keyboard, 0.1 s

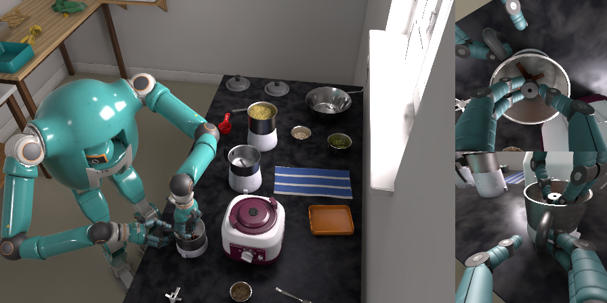R -280 1196 864, 87 41 27, 29 2 -96, 27, tips 0 -23 145, 12 22 147, -12 22 147. L -197 1160 843, -1 100 1, 65 0 76, 18, tips 0 18 144, 12 -17 146, -12 -17 146. Base. Camera 1244, -4 69 73, 100 6 0

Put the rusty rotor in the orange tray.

L> r1 x15
